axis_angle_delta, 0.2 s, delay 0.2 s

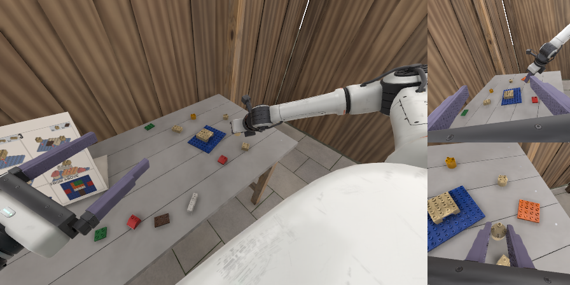R 540 -448 66, 59 -23 -77, -36 -93 1, 31. L 425 7 314, 54 -83 -14, -84 -53 -14, 128. Base. Camera 137 -45 560, 58 -39 -72, -55 -83 0

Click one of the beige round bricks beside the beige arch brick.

right position: 8.9 4.1 0.5; rotation: -0.16 -0.28 -0.95 1.3; gripper: 0.0
left position: 0.0 0.0 0.0; rotation: -0.40 -0.21 -0.89 0.1
base: 0.0 0.0 0.0
